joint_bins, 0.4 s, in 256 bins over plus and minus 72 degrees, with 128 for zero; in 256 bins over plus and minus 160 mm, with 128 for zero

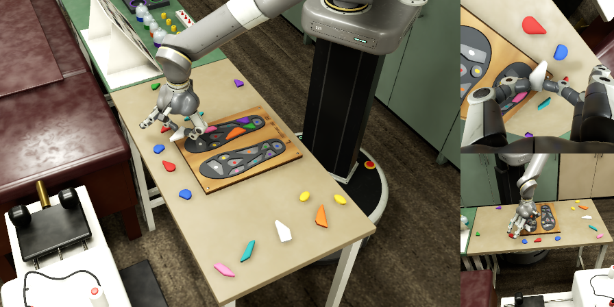R joints -12 65 -52 101 47 56 0, 544 -268 61, -3 -7 -100, 9 -99 7, 21, tips 0 -24 158, 30 110 169, 0 20 160, -30 106 170. Torso joints 819. Base. Camera 1303 375 986, -59 -37 -72, -52 85 -1

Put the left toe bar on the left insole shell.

123 115 143 137 124 108 80 10 128 128 128 128 128 128 128 128 128 128 128 128 127 128 128 128
